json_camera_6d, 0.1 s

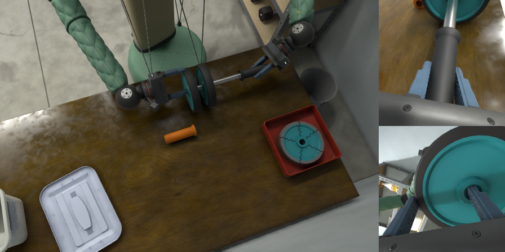R -19 -164 1018, 95 -30 12, 16 77 61, 78. L 257 -208 1088, -71 60 38, -31 -74 60, 34. Base. Camera 1039, 2 -31 -95
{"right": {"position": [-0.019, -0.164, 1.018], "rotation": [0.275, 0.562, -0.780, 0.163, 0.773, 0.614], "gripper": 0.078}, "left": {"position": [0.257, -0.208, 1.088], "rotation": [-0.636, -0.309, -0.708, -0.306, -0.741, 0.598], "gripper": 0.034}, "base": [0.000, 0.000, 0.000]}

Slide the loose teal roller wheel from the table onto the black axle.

{"right": {"position": [-0.014, -0.166, 1.018], "rotation": [0.278, 0.556, -0.784, 0.173, 0.773, 0.610], "gripper": 0.077}, "left": {"position": [0.257, -0.208, 1.088], "rotation": [-0.638, -0.306, -0.707, -0.307, -0.740, 0.598], "gripper": 0.024}, "base": [0.000, 0.000, 0.000]}
